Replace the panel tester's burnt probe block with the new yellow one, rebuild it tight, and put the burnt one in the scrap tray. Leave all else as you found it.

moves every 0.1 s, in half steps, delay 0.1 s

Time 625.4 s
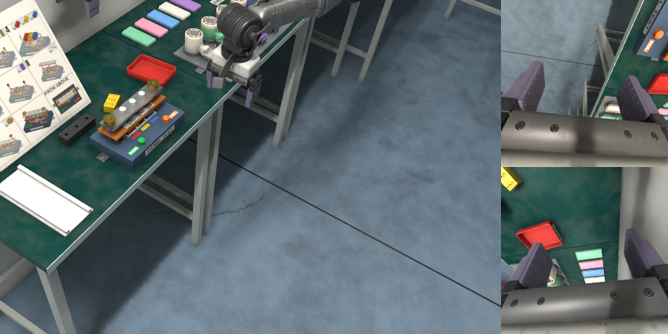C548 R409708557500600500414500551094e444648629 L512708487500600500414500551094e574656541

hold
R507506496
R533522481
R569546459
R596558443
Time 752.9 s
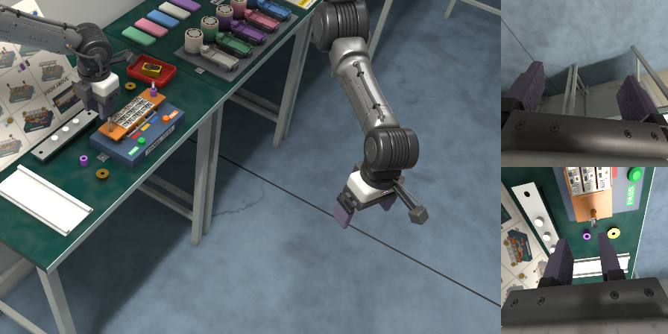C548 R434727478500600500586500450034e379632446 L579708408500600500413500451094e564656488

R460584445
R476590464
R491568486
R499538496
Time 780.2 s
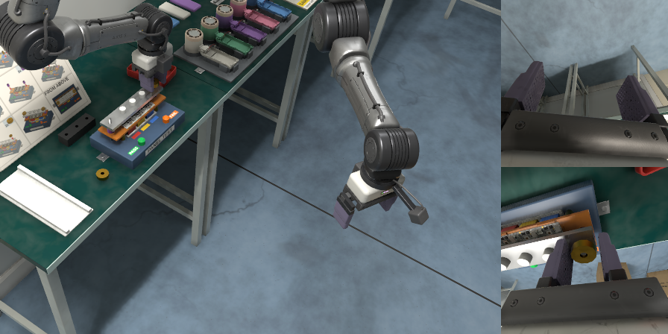C548 R462733517500600500547500588036e416659457 L579708408500600500413500451094e564656488

R502500500502382500500
R500500500502384500500
R500500500500384500500
R500500500500390500480
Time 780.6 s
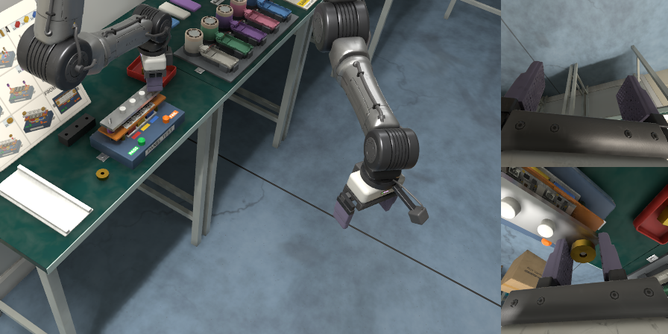C548 R462733517500600500462500593036e431661446 L579708408500600500413500451094e564656488

R500500500500432502500
R500500500500478502500
hold
R500500502500500500500
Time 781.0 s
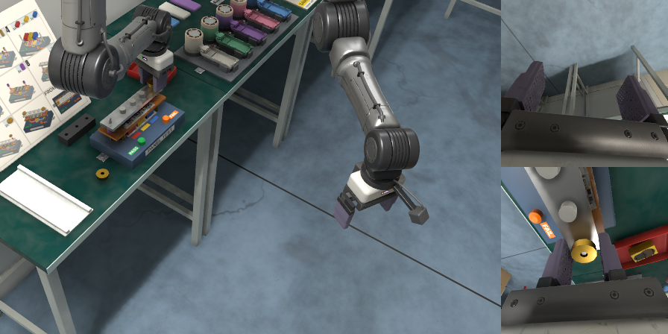C548 R462733517500600500421500561034e443662442 L579708408500600500413500451094e564656488

hold
hold
hold
R498500502500548500500
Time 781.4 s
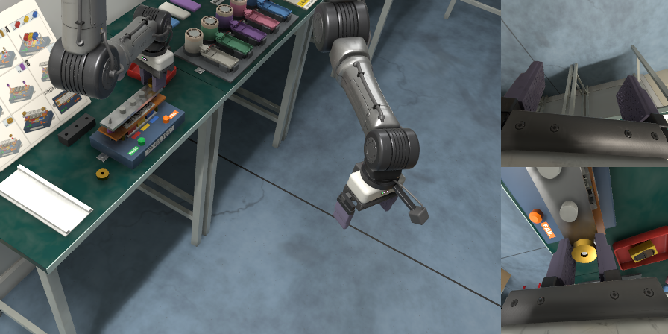C548 R462733517500600500420500561028e443662442 L579708408500600500413500451094e564656488

R499500504500596500500
R499500504500616500500
R499500504500618500500
R498500502500618500500
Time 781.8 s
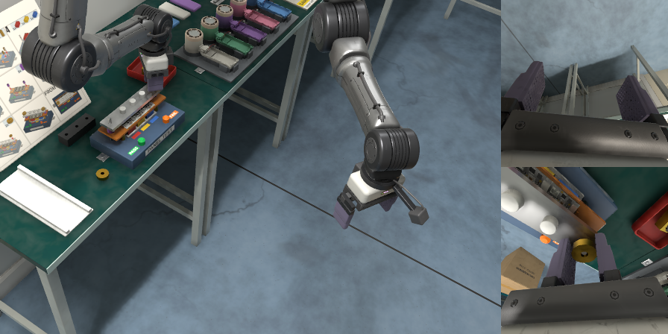C548 R463733517500600500465500594028e431662447 L579708408500600500413500451094e564656488

R497500503502616500500
R497500505502616500500
R497500505500618500500
R499500504500618500500
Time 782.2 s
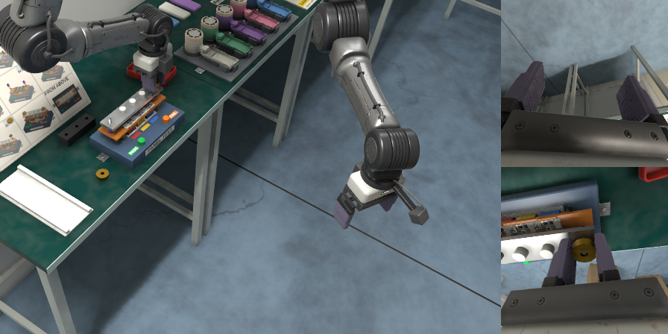C548 R463733517500600500557500582027e415659457 L579708408500600500413500451094e564656488

R499500504500616500500
R499500506502616500500
R499500506502618500500
R499500506500618500500
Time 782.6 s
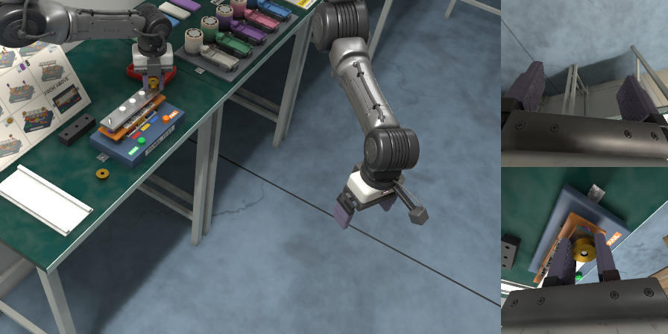C548 R462734517500600500598500521027e405656469 L579708408500600500413500451094e564656488

R501500506500616500500
R501500506502618500500
R501500506502618500500e479474566
R503500505500618498500
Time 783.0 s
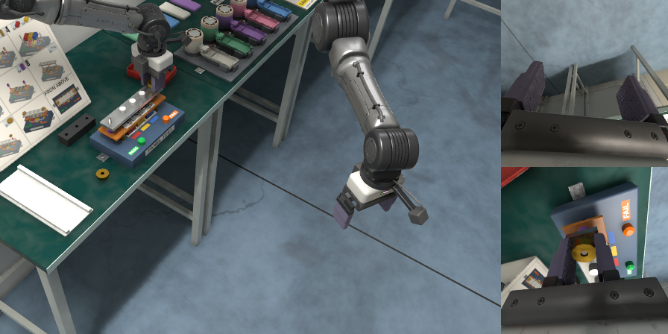C548 R462734517500600500572500431027e398651483 L579708408500600500413500451094e564656488

R503500503500618498500
R503500503502618500500
R505500503500616500500
R504500501500616498500e507468578
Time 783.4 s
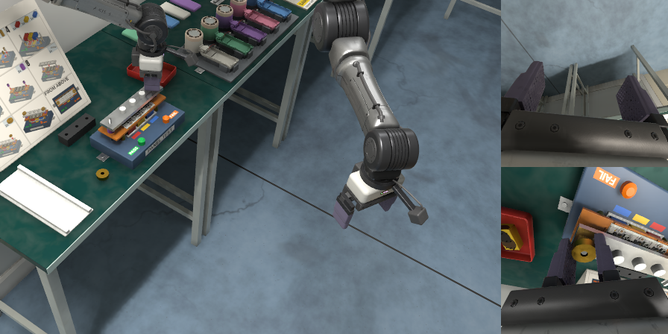C548 R462734517500600500505500400027e395644499 L579708408500600500413500451094e564656488

R504500501500618498500
R504500501500618500500
R504500499500618500500
R502500500500618498500e538460582
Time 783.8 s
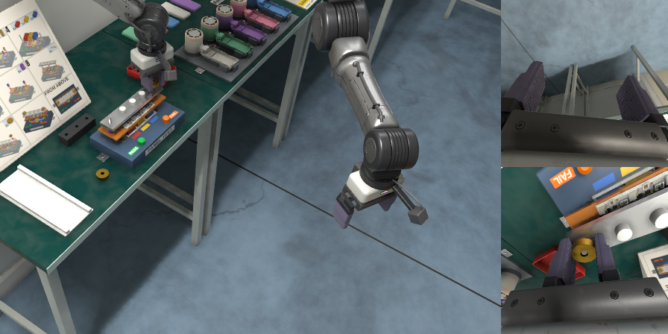C548 R462734518500600500421500439027e398637516 L579708408500600500413500451094e564656488

R502500500500610498510
R500500498500570500509
hold
hold
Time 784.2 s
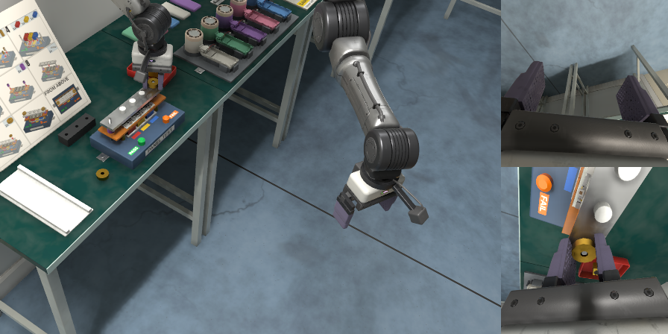C548 R462734518500600500400500498027e406630531 L579708408500600500413500451094e564656488

hold
hold
R500500500500492500500
R500500500500452500500
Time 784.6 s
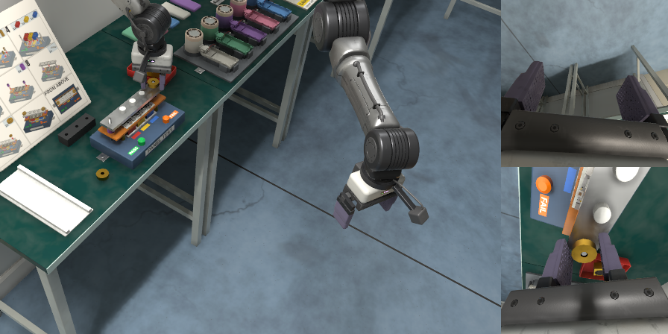C548 R462734517500600500400500497036e406630531 L579708408500600500413500451094e564656488

R500500500500408500500
R500500498500386500500e455542414
R500500500500384500500
R500500500500384500500
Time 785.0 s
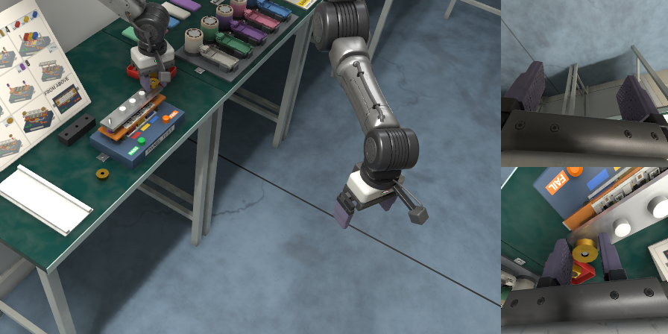C548 R462733517500600500417500444036e399635520 L579708408500600500413500451094e564656488

R500500502500382500500
R500500500500382500500e491538412
R500500500500384500500
R500502500500384500500
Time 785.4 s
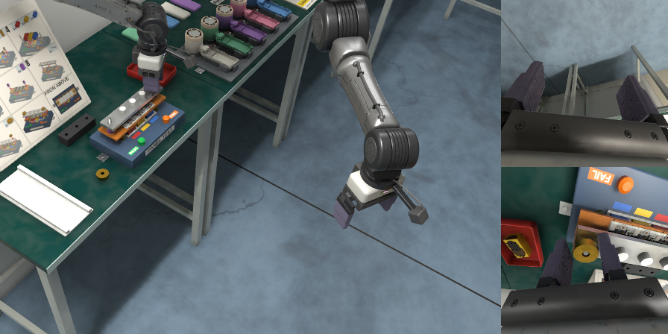C548 R462733518500600499502499400036e395643501 L579708408500600500413500451094e564656488

R500502502502384502500
R500500500500382502500
R500500498500382500500
R500500500502384500500
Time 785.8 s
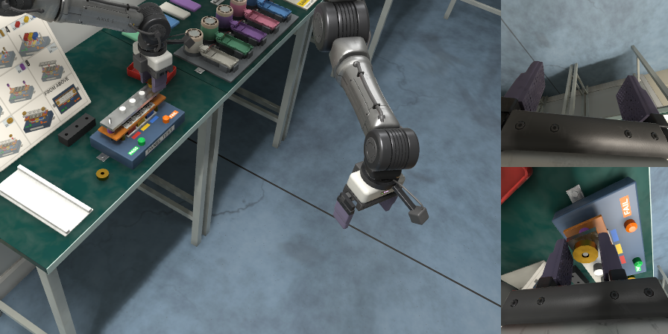C548 R462734517500600499578500438036e397650485 L579708408500600500413500451094e564656488

R502500500500382500500
R502500500500384500500e539524432
R500500502500384500500
R500500500500382500500
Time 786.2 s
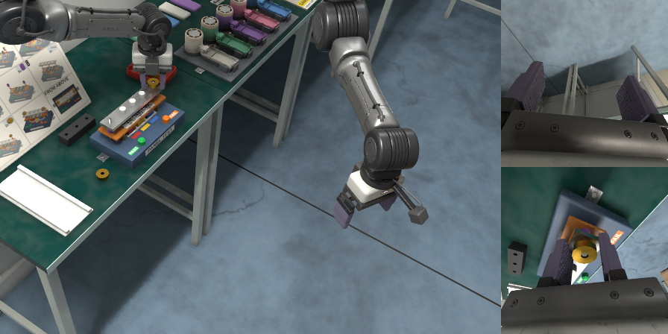C548 R462734517500600500598500521036e404655470 L579708408500600500413500451094e564656488

R500500502500382502500
R502500500500384502500
R502500500500384500500
R500500500502382500500
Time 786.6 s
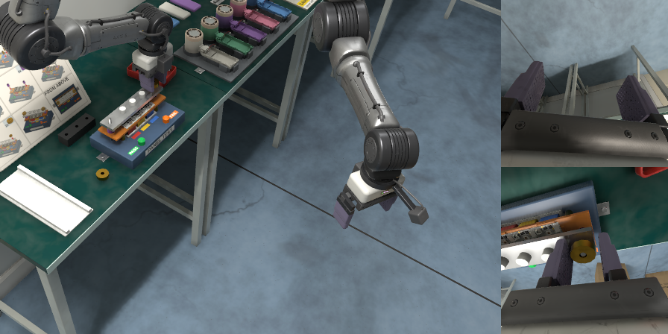C548 R462734517500600499546501589036e414659458 L579708408500600500413500451094e564656488

R500500500502382500500
R500500500500384500500
R500500502500384500500
R500500502500384502500
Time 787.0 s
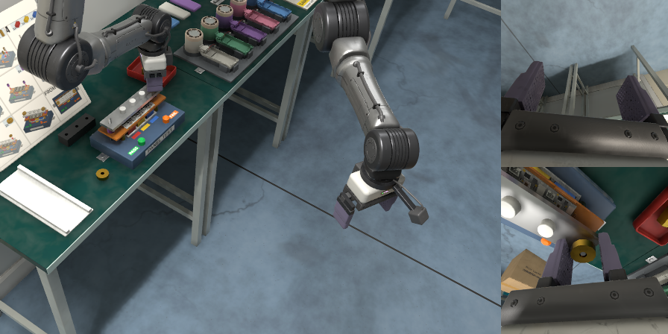C548 R462734518500600500461500592036e429661447 L579708408500600500413500451094e564656488

R502500500500390500480
R502500498500432500500
R500500500500476502500
hold
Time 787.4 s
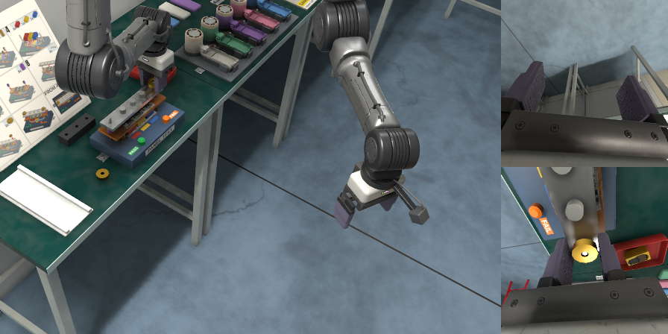C548 R462734517500600500414500550030e446661442 L579708408500600500413500451094e564656488

hold
R498500502500502500500
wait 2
R499500504500550500500
R499500504502598500500
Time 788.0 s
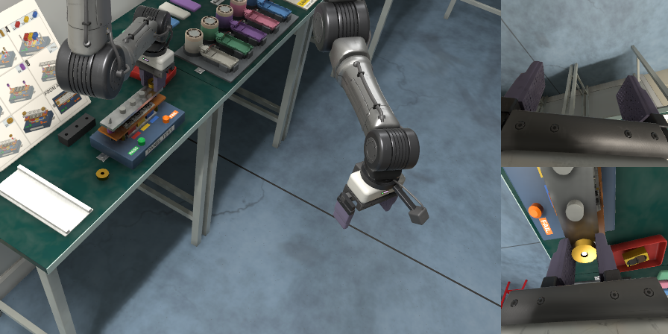C548 R462734517500600500413500550028e446661442 L579708408500600500413500451094e564656488

R498500502502616500500
R498500502502618502500
R497500503500620502500
R497500503500620500500
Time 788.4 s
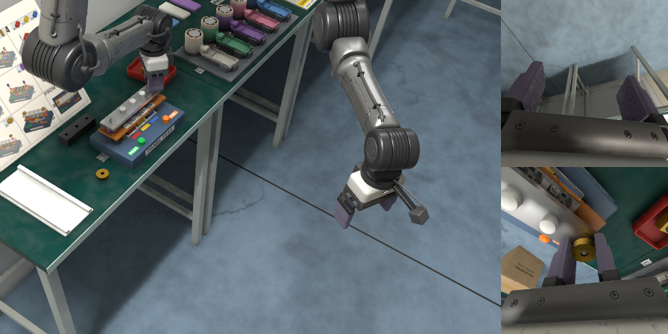C548 R463734517500600500464500593027e429661448 L579708408500600500413500451094e564656488

R497500503502618500500
R497500505502618500500
R497500505502618500500
R497500505502618500500
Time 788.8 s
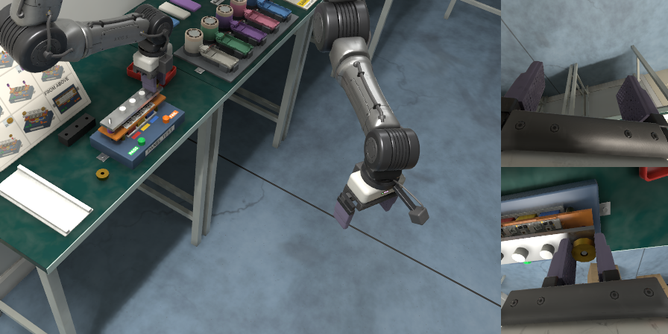C548 R463734517500600500558500582027e414659458 L579708408500600500413500451094e564656488

R497500507502620500500
R499500506502620500500
R499500506502618500500
R501500506502618500500e468478562
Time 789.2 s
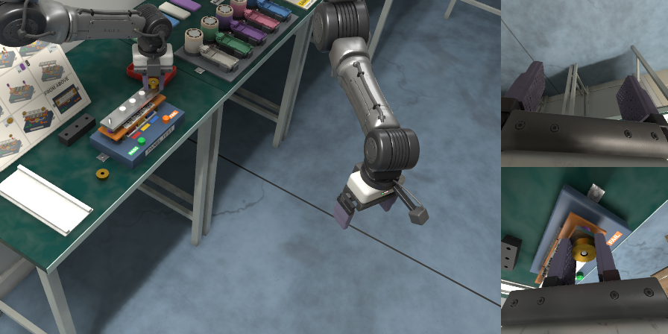C548 R462734517500600500600500508027e403655471 L579708408500600500413500451094e564656488

R501500506502618500500
R501500506502620498500
R503500505502620498500
R503500505500620500500
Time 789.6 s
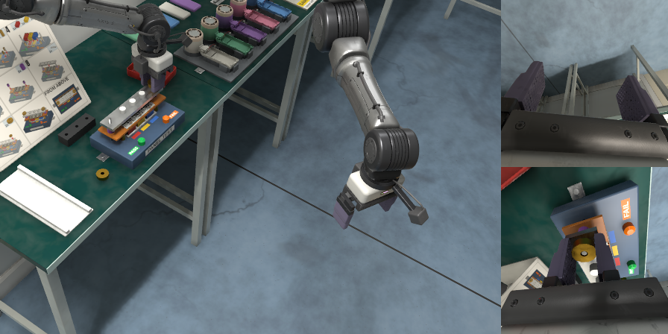C548 R462734517500600500578500437027e397650485 L579708408500600500413500451094e564656488

R503500503500618500500e493472573
R505500503500618500500
R505500503500618498500
R504500501500618498500
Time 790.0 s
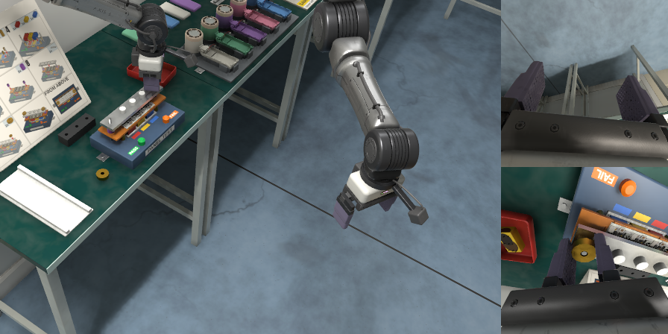C548 R462734517500600500490500401027e395644501 L579708408500600500413500451094e564656488

R504500501500618500500
R504500499500620500500
R504500499500620500500e536462582
R502500498500610500510
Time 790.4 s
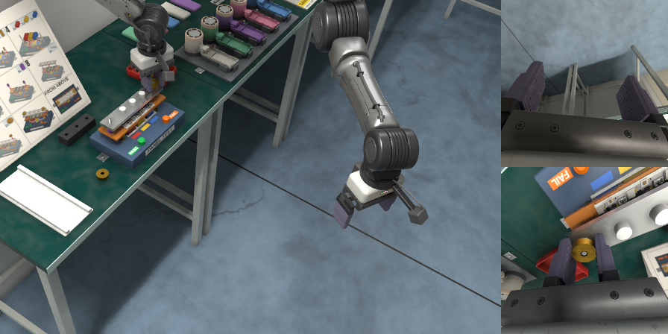C548 R462734518500600500417500444027e400635520 L579708408500600500413500451094e564656488

R502500498500570500509
R500500498
hold
R498500500500500500500
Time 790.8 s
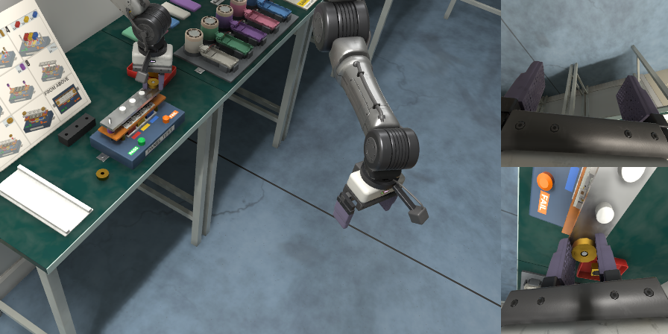C548 R462734518500600500400500494033e406630530 L579708408500600500413500451094e564656488

hold
R500500500500492500500
R502500498500452500500
R502500500500408500500
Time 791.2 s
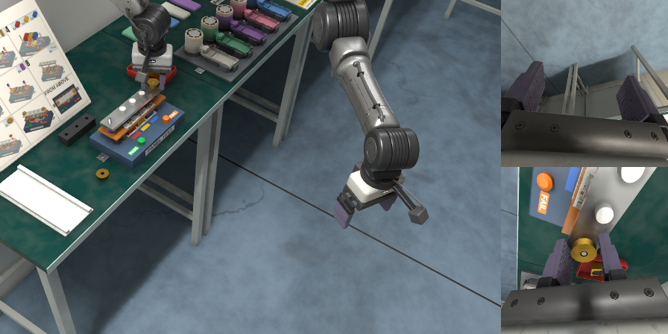C548 R462734518500600500400500491036e405630530 L579708408500600500413500451094e564656488

R500500498500386500500
R498500500500382500500e464542408
R500500500500382500500
R500502500500382500500
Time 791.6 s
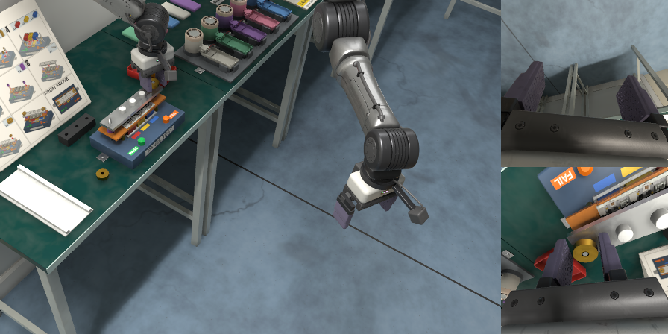C548 R463734518500600500435500424036e397638514 L579708408500600500413500451094e564656488

R500500500500384500500
R498500500500384500500
R500500500500382502500
R502502500500382502500
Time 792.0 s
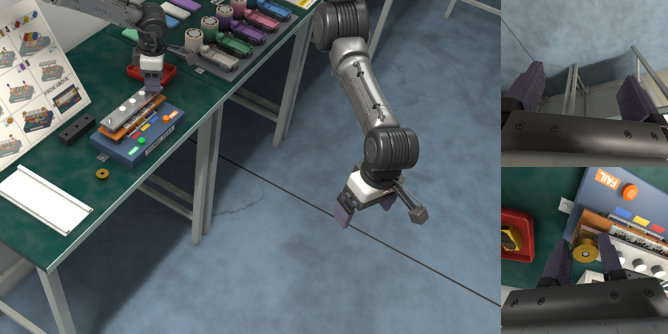C548 R462734518501600499517499401036e395646496 L579708408500600500413500451094e564656488

R502500500502384500500e520530422
R498500500502384500500
R500500500500382500500
R500500502500382500500
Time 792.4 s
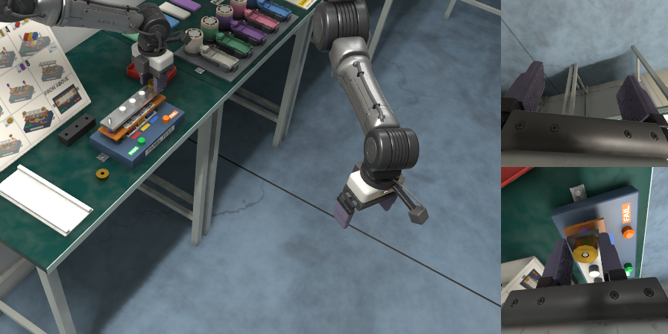C548 R462734517500600500587500451036e399652480 L579708408500600500413500451094e564656488

R500500500500384500500
R500500500500384500500
R502500500500384500500
R502500500500384502500
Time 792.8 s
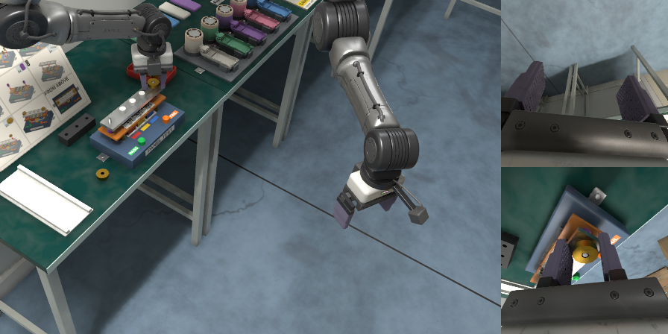C548 R462734518500600500593500536036e406656467 L579708408500600500413500451094e564656488

R500500500500382502500e561518440
R500500502502382500500
R502500500500382500500
R500500500500384500500
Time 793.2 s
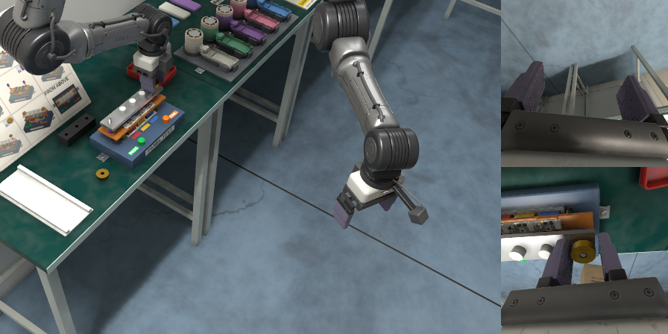C548 R462734518500600500541500591036e419660454 L579708408500600500413500451094e564656488

R500500500500384500500
R500500500500384502500
R502500502500382502500
R502500502500390500480
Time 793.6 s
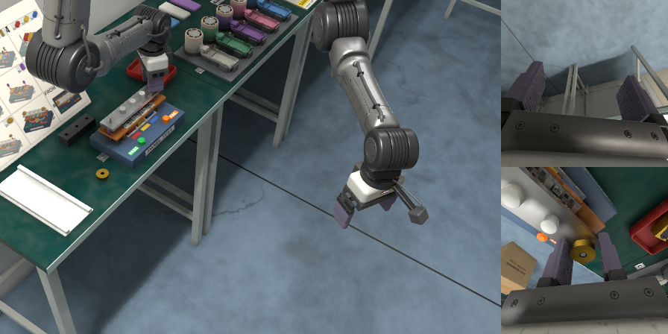C548 R462734517500600500447500585036e435662445 L579708408500600500413500451094e564656488

R500500500500432500500
R498500500500476502500
R498500500
hold
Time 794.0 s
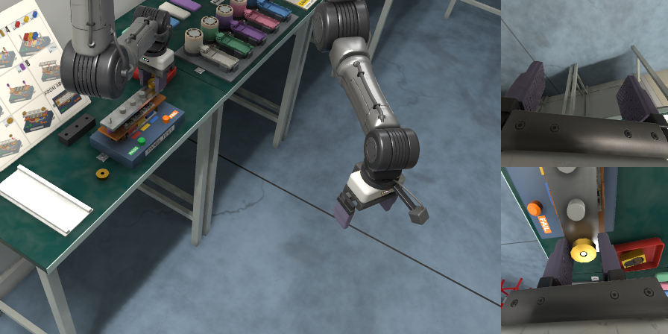C548 R462734517500600499411500546031e448662441 L579708408500600500413500451094e564656488

hold
hold
hold
R498500502502550500500
R498500502502598500500
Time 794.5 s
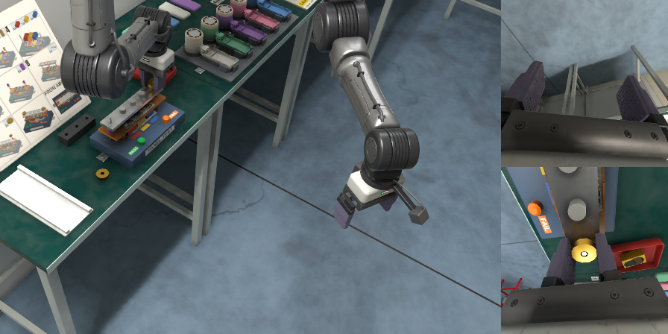C548 R463734517500600500413500550028e448662441 L579708408500600500413500451094e564656488

R498500502500616500500
R498500502500618502500
R498500502500618500500
R498500502500620500500
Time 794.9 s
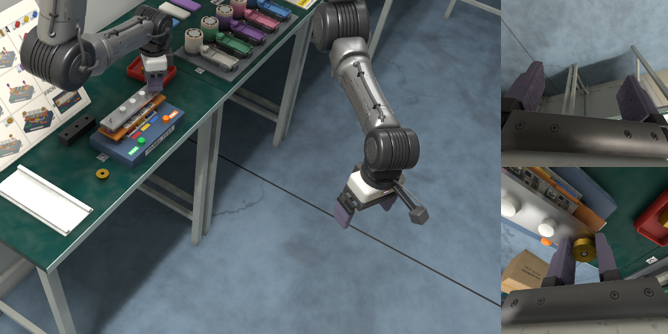C548 R463734517500600500481500598028e430661447 L579708408500600500413500451094e564656488

R498500502500620500500
R499500504502618500500
R499500504502618500500
R501500504500618500500
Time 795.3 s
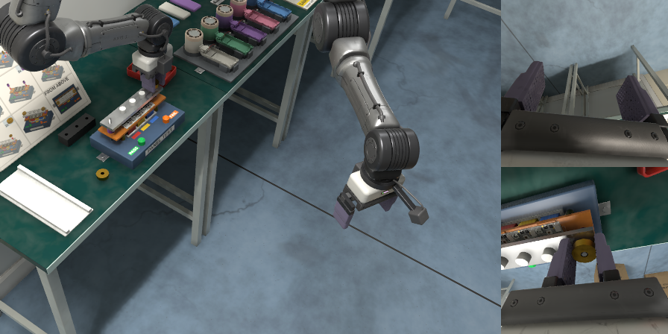C548 R462734517500600500563500578027e415659457 L579708408500600500413500451094e564656488

R501500504500620500500
R501500504502618500500
R501500504502618500500
R501500504500620500500
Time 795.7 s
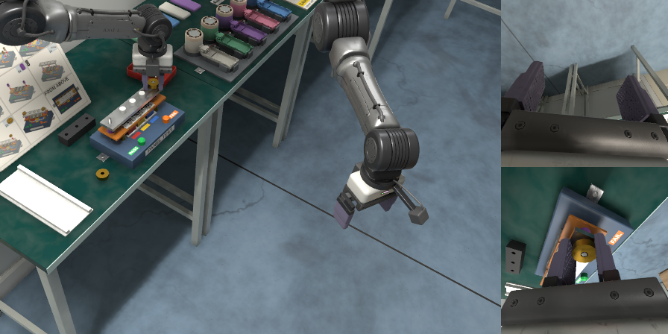C548 R462734517500600500600500501027e404655470 L579708408500600500413500451094e564656488

R501500504500620500500
R501500504500620498500
R501500504500618500500
R501500504500618500500e488474568
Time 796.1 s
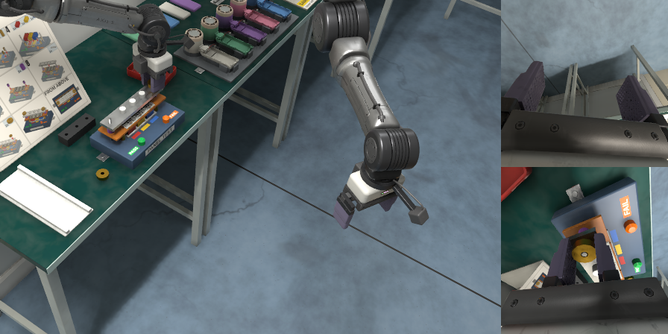C548 R462734517500600500564500423027e397650485 L579708408500600500413500451094e564656488

R500500502500618500500
R502500502500618500500
R502500502500620500500
R502500502500620500500
